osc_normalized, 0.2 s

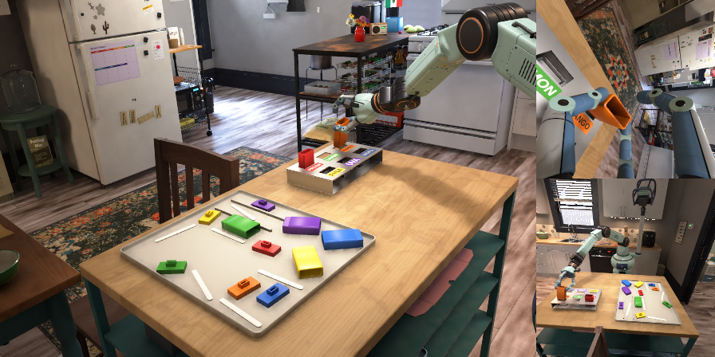R 768 -335 151, 90 -5 -44, 23 -79 56, 50, tips 0 -36 146, 23 13 144, -32 18 147. Base. Camera -38 828 574, 64 -65 -40, -73 -68 -6

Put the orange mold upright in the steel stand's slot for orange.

[-0.002, 0.001, -0.035, -0.008, 0.003, 0.000, 0.51, 0.000, 0.000, 0.000, 0.000, 0.000, 0.000, 0.000, 0.000, 0.000, 0.000, 0.000, 0.000]
